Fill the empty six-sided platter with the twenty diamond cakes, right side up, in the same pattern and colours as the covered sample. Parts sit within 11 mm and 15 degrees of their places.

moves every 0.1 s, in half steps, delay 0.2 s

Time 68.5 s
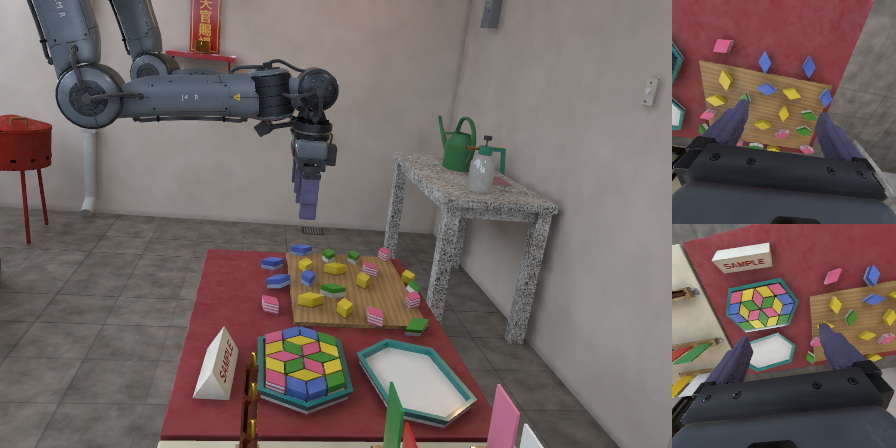C517 R491570502500600500487500599094e403526482 L483581588500600500487500599094e393524598

hold
B500500503
B500500511
B500500522
B500500532
B500501542
B500501551
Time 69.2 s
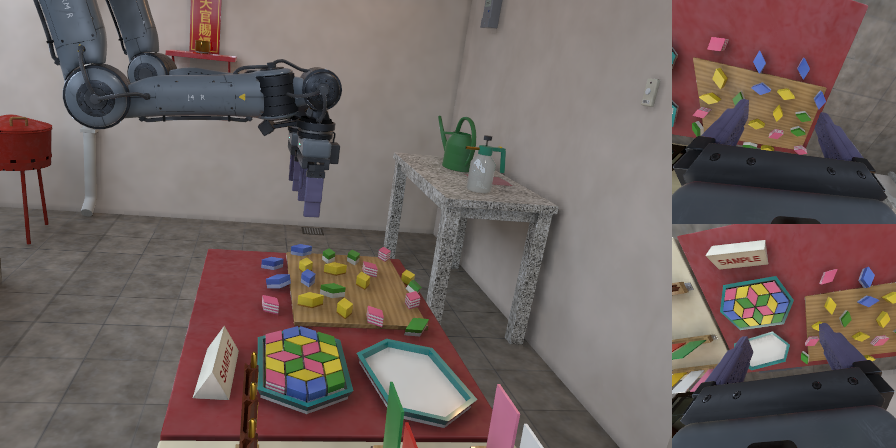C517 R492570508500600500483500599094e405526484 L481581594500600500483500598094e391524599

B499500558
B499500565
B500501570
B500501574
B499501577
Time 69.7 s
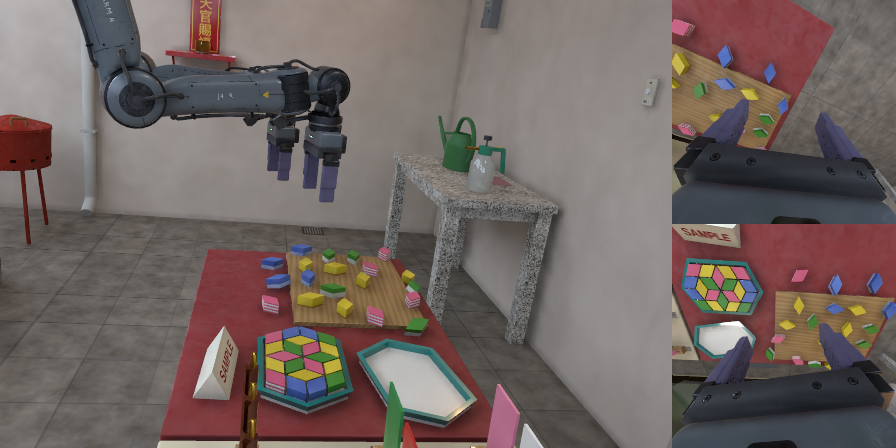C517 R496570533500600500464500593094e415526493 L467581615500600500464500593094e378524603

B499501578
B500500576
B500500574
B500501570
B499501565
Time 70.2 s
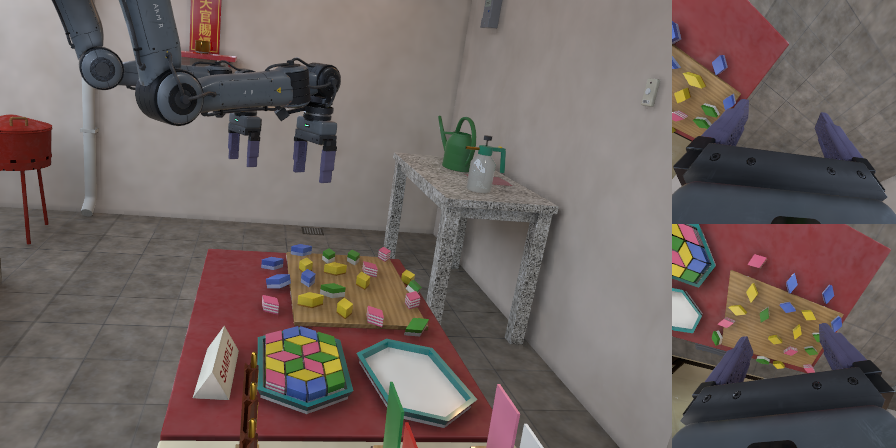C517 R490570576500600500436500577094e425526510 L437581645500600500436500577094e358524605

B499500559
B500500551
B500500542
B500501532
B500501522
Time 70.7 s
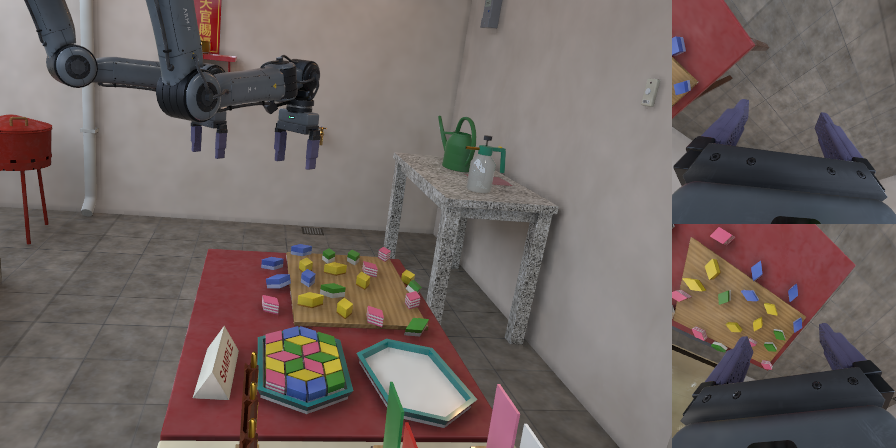C517 R478570604500600500420500561094e430526526 L411581659500600500420500560094e342524601

B500500512
hold
hold
hold
hold
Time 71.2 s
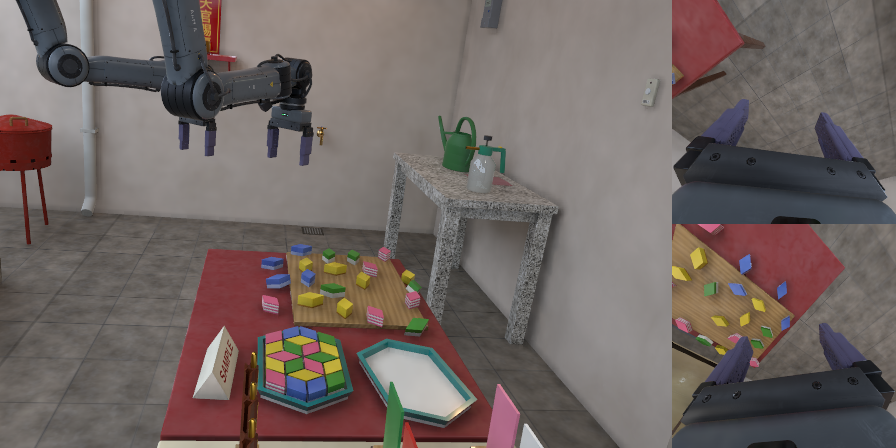C517 R474570610500600500417500556094e431526531 L403581661500600500417500556094e337524600

hold
R512500508500496500460
R528498518500492500460
R554496530500488500460
R576494538500482500500
R592492538500476500460
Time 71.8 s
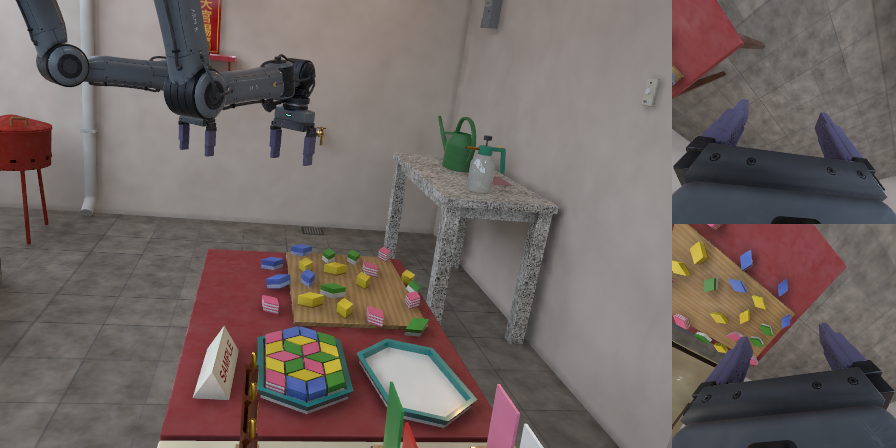C517 R477570612500600500415500553094e432525534 L403581661500600500417500556094e337524600

R601494530502474499470
R605494519502472499500
R605492506500472500500
R606492489500470500500
R602492475502468499500
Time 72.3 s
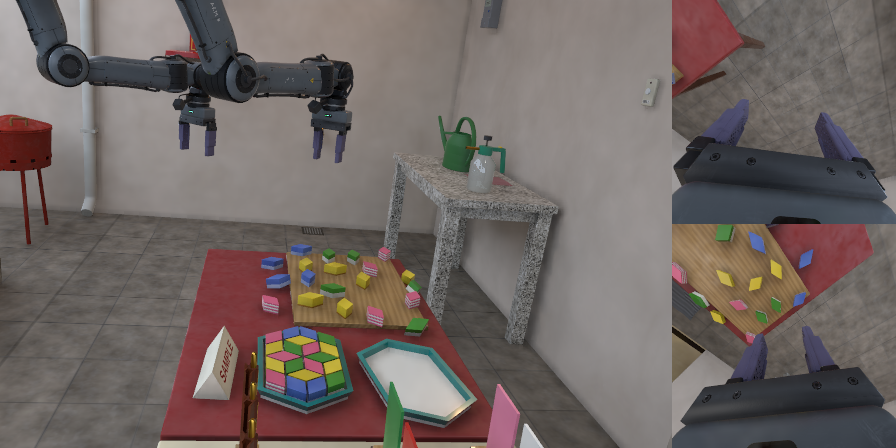C517 R502569620500600500406500533043e447516549 L403581661500600500417500556094e337524600

R591492460502468499500
R580492449502468499500
R560494447500472500500
R540496451499478498500
R524498464499486498500
